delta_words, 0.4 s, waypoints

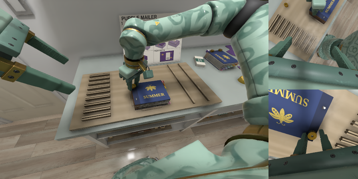R -5 318 279, -3 100 0, -71 -2 -71, 32. L -165 137 165, 40 88 24, 51 0 -86, 110. Base. Head -21 51. Camera 404, 0 78 63, 100 0 0

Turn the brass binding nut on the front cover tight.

R right 1 tipaway 0 close 32 L right 0 B500500500
